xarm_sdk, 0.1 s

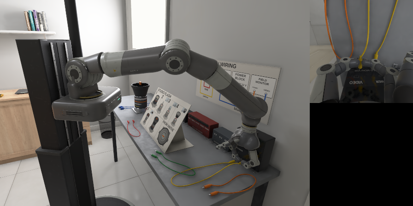R 763 49 44, -1 3 -100, -51 86 3, 4, tips 0 -17 158, 30 124 157, 0 10 161, -30 124 157. Base. Camera 463 -691 579, -14 93 -33, 99 15 1
arm.set_servo_cartesian([762.7, 49.2, 44.0, 178.2, 0.2, -149.1])
arm.set_gripper_position(20)
arm.move_thumb(0.0, -16.6, 158.2)
arm.move_index(30.3, 124.4, 157.2)
arm.move_middle(0.0, 10.2, 160.6)
arm.move_ring(-30.3, 124.4, 157.2)
base.move(0.0, 0.0, 0.0)

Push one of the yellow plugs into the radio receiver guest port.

arm.set_servo_cartesian([744.2, 75.9, 50.6, 178.2, 0.1, -149.1])
arm.set_gripper_position(0)
arm.move_thumb(0.0, -8.6, 153.9)
arm.move_index(30.3, 128.2, 153.4)
arm.move_middle(0.0, -2.6, 153.2)
arm.move_ring(-30.3, 128.2, 153.4)
